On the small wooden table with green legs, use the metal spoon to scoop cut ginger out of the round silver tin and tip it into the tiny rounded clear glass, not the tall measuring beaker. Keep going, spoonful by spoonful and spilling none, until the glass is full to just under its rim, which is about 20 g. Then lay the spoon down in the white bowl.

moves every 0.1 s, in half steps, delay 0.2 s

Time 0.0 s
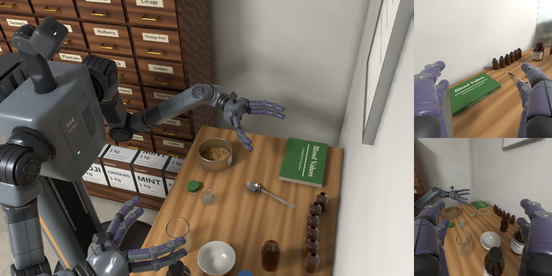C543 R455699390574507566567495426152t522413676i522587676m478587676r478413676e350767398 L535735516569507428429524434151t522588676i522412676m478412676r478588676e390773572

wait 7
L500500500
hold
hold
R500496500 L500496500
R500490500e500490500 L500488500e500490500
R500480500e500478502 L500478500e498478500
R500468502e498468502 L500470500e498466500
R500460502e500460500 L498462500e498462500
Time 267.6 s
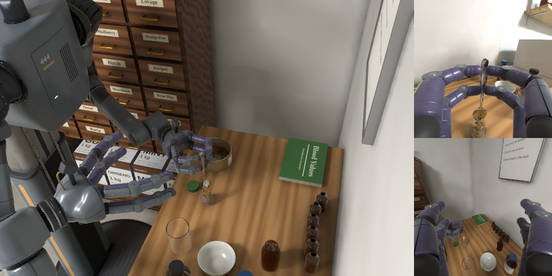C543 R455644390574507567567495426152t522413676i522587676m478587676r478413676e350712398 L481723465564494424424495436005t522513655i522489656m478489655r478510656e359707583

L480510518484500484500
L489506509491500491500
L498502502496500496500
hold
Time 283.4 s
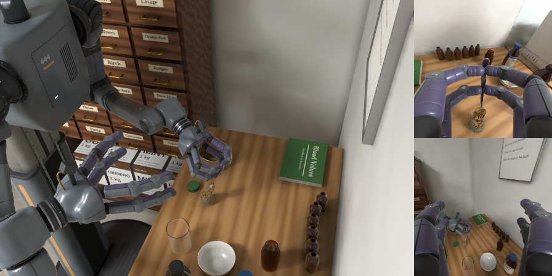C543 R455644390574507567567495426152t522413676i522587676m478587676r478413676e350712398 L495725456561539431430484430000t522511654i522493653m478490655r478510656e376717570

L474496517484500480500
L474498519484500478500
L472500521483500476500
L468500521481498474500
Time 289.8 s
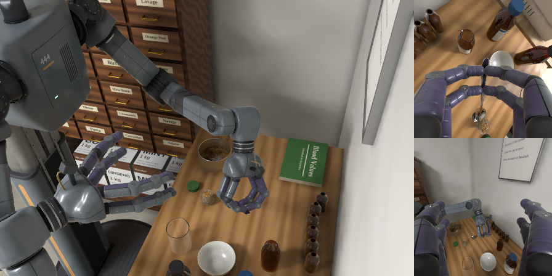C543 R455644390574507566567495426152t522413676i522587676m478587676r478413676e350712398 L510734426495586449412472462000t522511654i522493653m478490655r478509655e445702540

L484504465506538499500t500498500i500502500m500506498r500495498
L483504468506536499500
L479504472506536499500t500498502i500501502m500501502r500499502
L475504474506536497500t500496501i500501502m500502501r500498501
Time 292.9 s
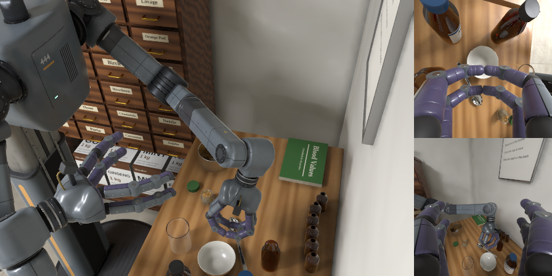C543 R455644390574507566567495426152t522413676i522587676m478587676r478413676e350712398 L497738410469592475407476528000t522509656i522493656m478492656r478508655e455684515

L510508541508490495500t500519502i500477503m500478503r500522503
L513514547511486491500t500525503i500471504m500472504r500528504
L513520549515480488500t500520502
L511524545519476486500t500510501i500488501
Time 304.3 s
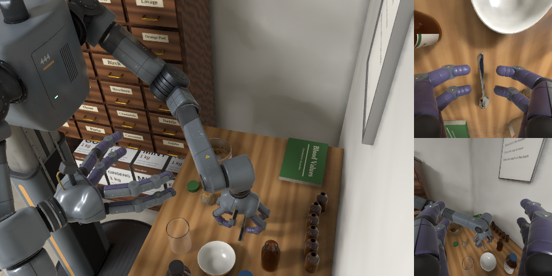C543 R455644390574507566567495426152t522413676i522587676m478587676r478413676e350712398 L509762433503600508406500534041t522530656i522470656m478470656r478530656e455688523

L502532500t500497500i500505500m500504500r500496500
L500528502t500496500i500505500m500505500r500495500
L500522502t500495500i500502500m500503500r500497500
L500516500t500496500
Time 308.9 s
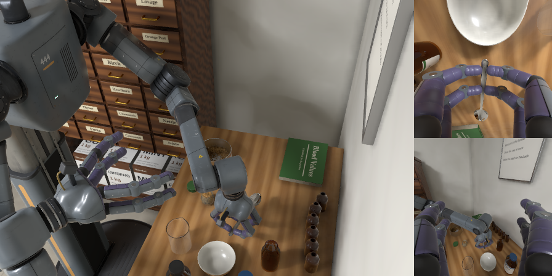C543 R455644390574507567567495426152t522413676i522587676m478587676r478413676e350712398 L504759429504600504417501556006t522514655i522489656m478490656r478511655e456688524

L477482496498538502500
L478482500498536502500
L480482502496536504500
L481484506496538504500
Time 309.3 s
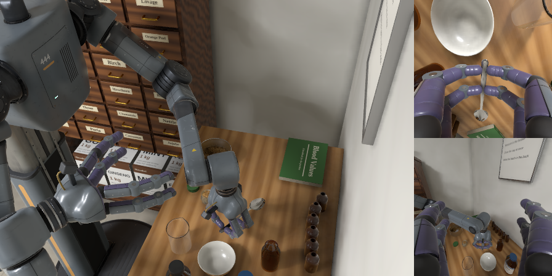C543 R455644390574507567567495426152t522413676i522587676m478587676r478413676e350712398 L499755427503600500437502577006t522514655i522489656m478490656r478511655e457687527

L481484508496538504500
L479484510498536504500
L483484510498536504500
L485484512498536504500e512488519
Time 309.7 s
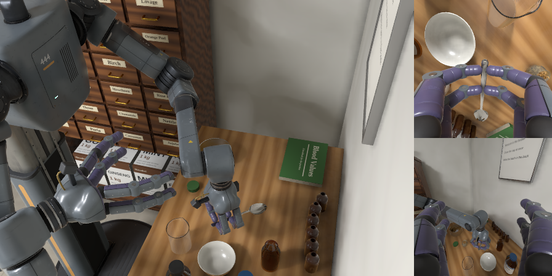C543 R455644390574507567567495426152t522413676i522587676m478587676r478413676e350712398 L495751428500600497461503592006t522514655i522489656m478490656r478511655e459687532

L489486513498536504500e514486519
L491486515499538506500
L494486517501538506500
L497484514500536504500
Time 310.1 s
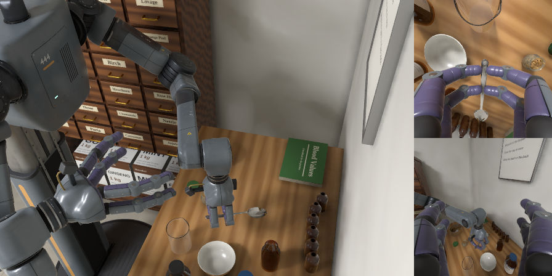C543 R455644390574507567567495426152t522413676i522587676m478587676r478413676e350712398 L492748431497600496488504599006t522514655i522489656m478490656r478511655e461685536

L499488514500536504500
L501488514499536506500
L505488512501538506500
L507490513501538506500
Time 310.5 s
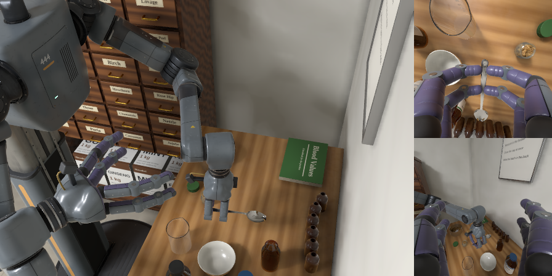C543 R455644390574507567567495426152t522413676i522587676m478587676r478413676e350712398 L491745434493600497513504599006t522514655i522489656m478490656r478511655e464682539

L507494513501536506500
L511494511500536504500
L509494509502536504500
L507494509502536504500
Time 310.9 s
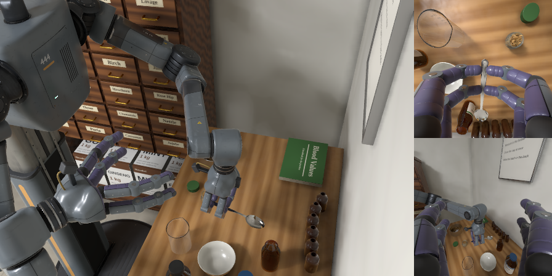C543 R455644390574507566567495426152t522413676i522587676m478587676r478413676e350712398 L492743437487599500544505590006t522514655i522489656m478490656r478511655e465680540

L509494509502536504500
L509494507502538504500
L507494505502538504500
L508494503504536504500
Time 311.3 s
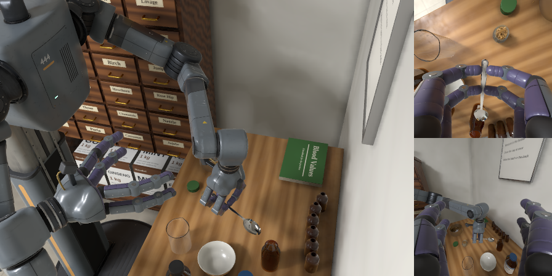C543 R455644390574507566567495426152t522413676i522587676m478587676r478413676e350712398 L494742439485599506567506574006t522514655i522489656m478490656r478511655e467676538

L510494501504536504500
L510494497504536504500
L510496495504536504500
L511496493504536502500
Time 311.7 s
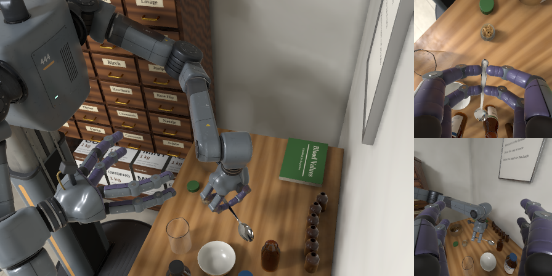C543 R455644390574507566567495426152t522413676i522587676m478587676r478413676e350712398 L496741440485598512583506555006t522514655i522489656m478490656r478511655e468673534

L509496489504538502500
L507500487504538502500
L503502486504536502500e500480466
L500502484504536502500
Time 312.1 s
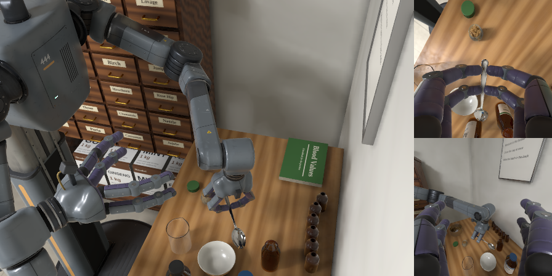C543 R455644390574507566567495426152t522413676i522587676m478587676r478413676e350712398 L498740438487597520595507529006t522514655i522489656m478490656r478511655e469670527

L498504480506536499500
L494506479506536499500
L492504477504536500500
L492504479504532500500
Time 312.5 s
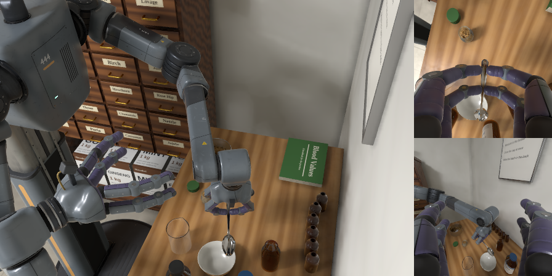C543 R455644390574507566567495426152t522413676i522587676m478587676r478413676e350712398 L499741434493596528600508498006t522514655i522489656m478490656r478511655e468666519

L492504485504522500500
L495502490502512500500
L497500494500508498500
L498500496
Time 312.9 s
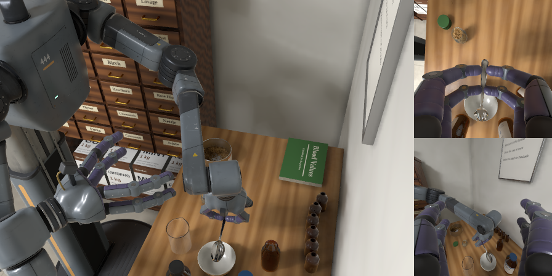C543 R455644390574507566567495426152t522413676i522587676m478587676r478413676e350712398 L497742430499595532597509478006t522514655i522489656m478490656r478511655e465665512

L498500500500502500500
hold
L500500500
hold
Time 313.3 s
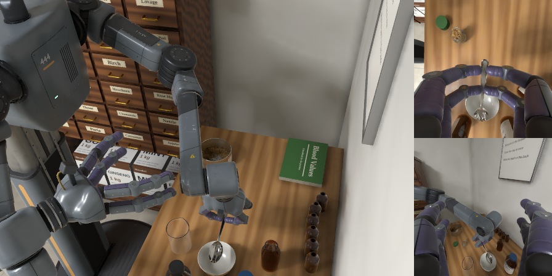C543 R455644390574507566567495426152t522413676i522587676m478587676r478413676e350712398 L497742430500595532597508475006t522514655i522489656m478490656r478511655e465664511

hold
hold
L500516500496500502500
L500532500494500503500
L500544500492500503500
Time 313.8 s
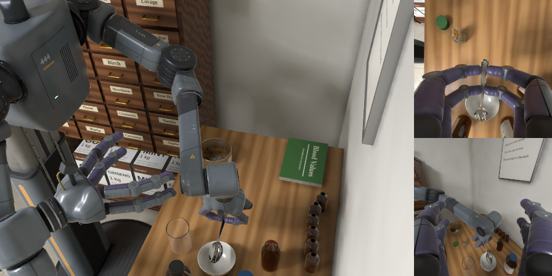C543 R455644390574507566567495426152t522413676i522587676m478587676r478413676e350712398 L497742429500595531596508475006t522514655i522489656m478490656r478511655e465664511

L500550500490502505500
L500546500490502505500
L500534498490500503500
L500528500492500501500
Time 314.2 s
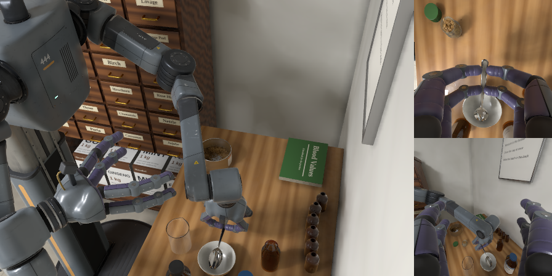C543 R455644390574507566567495426152t522413676i522587676m478587676r478413676e350712398 L497753429497596526596510474006t522514655i522489656m478490656r478511655e464668513

L500524500492500501500
L500514500
hold
hold
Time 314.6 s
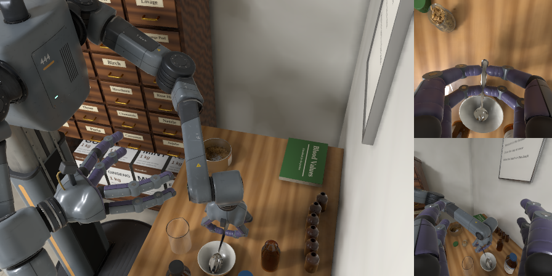C543 R455644390574507566567495426152t522413676i522587676m478587676r478413676e350712398 L497759429496598521596510473006t522514655i522489656m478490656r478511655e463672514

hold
Lt500499500i500502499m500502499r500499500
Lt500499500i500501500m500501500r500499500
Lt500502500i500498500m500498500r500502500
Lt500503500i500497500m500497500r500503500
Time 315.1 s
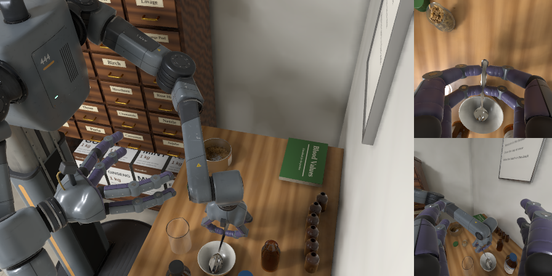C543 R455644390574507566567495426152t522413676i522587676m478587676r478413676e350712398 L497759429496598521596510473006t522514655i522489656m478490656r478511656e463672515

Lt500505500i500495500m500495500r500505500
Lt500508500i500491500m500490500r500509500
Lt500512502i500486500m500485500r500513500
Lt500509501r500511500
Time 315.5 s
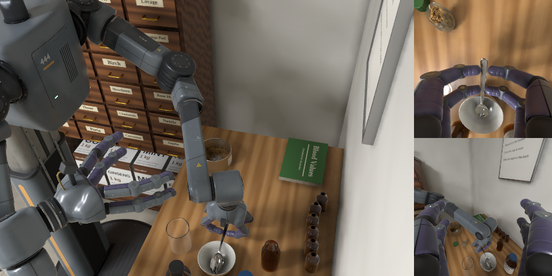C543 R455644390574507566567495426152t522413676i522587676m478587676r478413676e350712398 L497759429496598521596510473012t522517656i522487656m478487656r478514656e463672515

Lt500505501
Lt500500499
hold
Lr500501500
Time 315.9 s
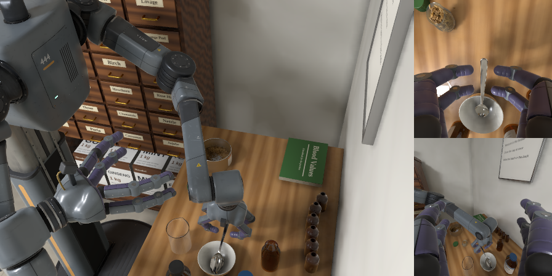C543 R455644390574507566567495426152t522413676i522587676m478587676r478413676e350712398 L497759429496598520596510473036t522528657i522473656m478473656r478527656e463672515

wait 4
L500488498
L500472498
L502456496e512478503
L502444496
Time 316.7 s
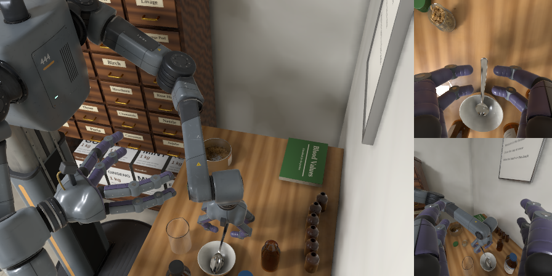C543 R455644390574507566567495426152t522413676i522587676m478587676r478413676e350712398 L497757429496598520596510473035t522527656i522473656m478472656r478528656e463672515

L501432494
L501426494
L501430492
L501444494
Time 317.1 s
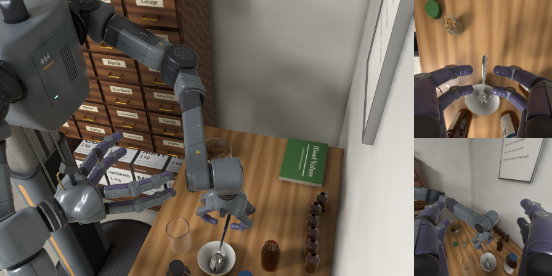C543 R455644390574507567567495426152t522413676i522587676m478587676r478413676e350712398 L497744427496598520596509473035t522527656i522473656m478472656r478528656e466667517

L502458496
L502472498
L500486498
L500496500
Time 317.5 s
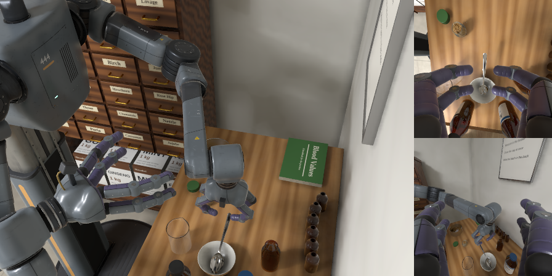C543 R455644390574507566567495426152t522413676i522587676m478587676r478413676e350712398 L497733426496598520596510473035t522527656i522473656m478472656r478528656e468663516

hold
hold
hold
hold
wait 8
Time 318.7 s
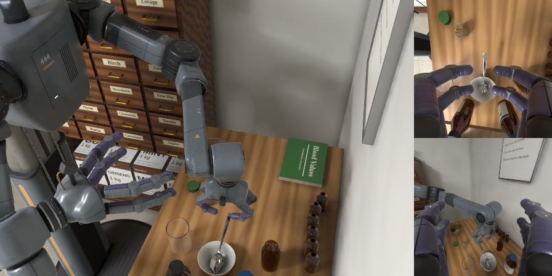C543 R455644390574507566567495426152t522413676i522587676m478587676r478413676e350712398 L497732426496598520596510473035t522527656i522473656m478472656r478528656e468662516

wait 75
L498500500
L496502500500496500500
L494506503500492500500
L492508503498488500500
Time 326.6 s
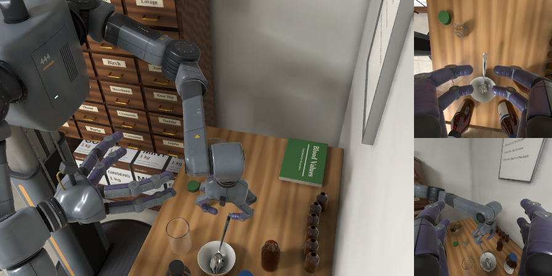C543 R455644390574507566567495426152t522413676i522587676m478587676r478413676e350712398 L497732426496598520596510473035t522527656i522473656m478472656r478528656e468662516

L490510503498484498500
L488512505498478498500e495524513
L487514507498474498500e491532515
L487516507498472498500e491532515
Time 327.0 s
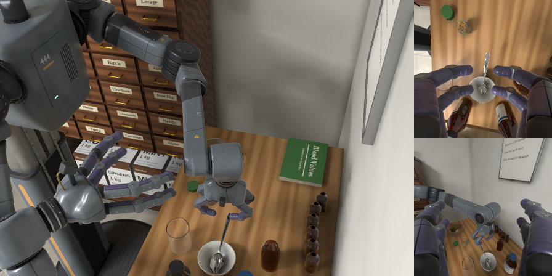C543 R455644390574507566567495426152t522413676i522587676m478587676r478413676e350712398 L496733426494598519598509482035t522527656i522473656m478472656r478528656e468664518

L485516510498468496500e490534519
L483518512498462496500e488540523
L485518514496458496500e488540523
L488520517498456498500e485542526
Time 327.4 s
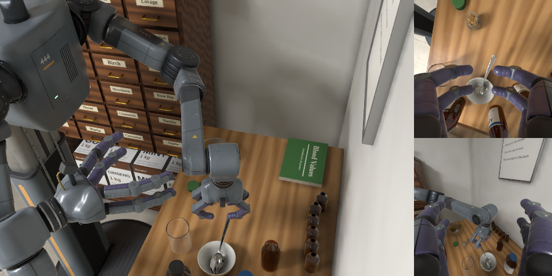C543 R455644390574507567567495426152t522413676i522587676m478587676r478413676e350712398 L493736428493598516600507501035t522527656i522473656m478472656r478528656e466671521

L488518519498454498500e481544526
L488518521498450496500e477546531
L493518525498446496500e475544533
L493518529498444498500e475544533
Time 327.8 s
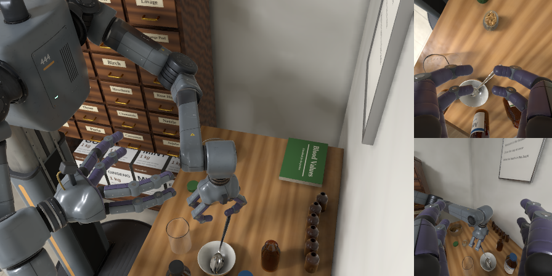C543 R455644390574507567567495426152t522413676i522587676m478587676r478413676e350712398 L489741431490599511593505537035t522527656i522473656m478472656r478528656e463680527

L495516533500442498500e473542535
L498516536500440496500e469542533
L502516540502440496500e467540536
L501516544502440498500e467538536
